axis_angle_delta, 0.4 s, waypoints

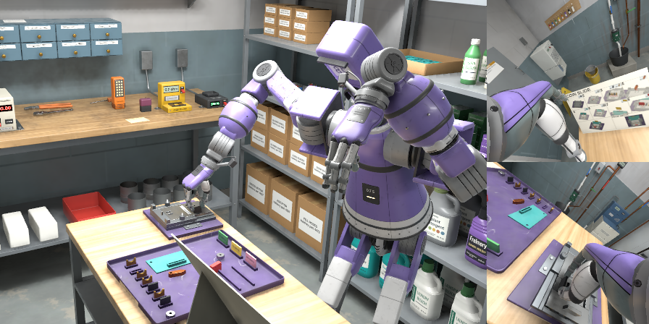R 208 -528 61, -5 1 -100, 90 -43 -5, 12, tips 17 27 124, 17 64 126, 6 45 63, -10 43 55. L 568 123 454, 0 -1 -100, -100 0 0, 96, tips 15 12 123, 21 -106 124, 4 -106 125, -13 -107 122. Base. Camera 1483 504 834, -78 -52 -35, -57 82 4

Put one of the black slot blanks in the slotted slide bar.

right position: -0.1 0.0 -0.3; rotation: -0.36 -0.93 0.01 1.7; gripper: 0.0; thumb: 0.2 1.8 -0.5; index: 0.2 -1.8 -0.6; middle: 0.0 0.0 0.0; ring: 0.0 0.0 0.0
left position: 0.1 0.0 0.0
base: 0.0 0.0 0.0
